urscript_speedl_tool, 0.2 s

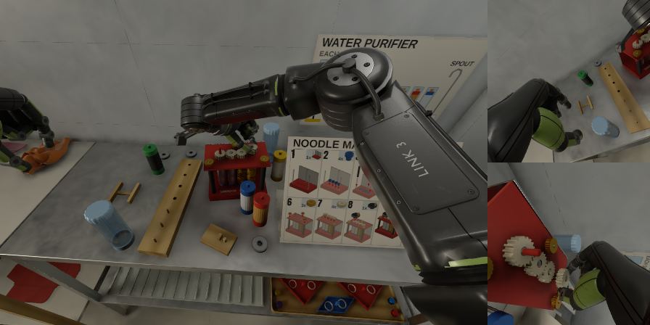R 28 397 479, 64 77 -9, 14 1 99, 13, tips 15 28 124, 15 67 125, 6 45 63, -10 43 55, -22 42 51. L -335 223 255, 1 100 1, 3 1 -100, 26, tips 15 -19 124, 15 -75 126, 6 -44 74, -10 -40 66, -21 -39 60. Base. Head -12 44. Camera 1401, 0 69 72, 100 0 0

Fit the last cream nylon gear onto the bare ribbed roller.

speedl(in_tool([0.015, -0.003, 0.015, 0.00, 0.00, 0.00]), a=5) # right
rq_move(255) # right
set_thumb([0.000, 0.000, 0.000]) # right
set_index([0.000, 0.000, 0.000]) # right
set_middle([0.000, 0.000, 0.000]) # right
set_ring([0.000, 0.000, 0.000]) # right
set_little([0.000, 0.000, 0.000]) # right
speedl(in_tool([0.001, 0.002, -0.001, 0.00, 0.00, 0.00]), a=5) # left
rq_move(186) # left
set_thumb([0.000, 0.000, 0.000]) # left
set_index([0.000, 0.000, 0.000]) # left
set_middle([0.000, 0.000, 0.000]) # left
set_ring([0.000, 0.000, 0.000]) # left
set_little([0.000, 0.000, 0.000]) # left
set_base([0.000, 0.000, 0.00])
set_head([0.00, 0.00])
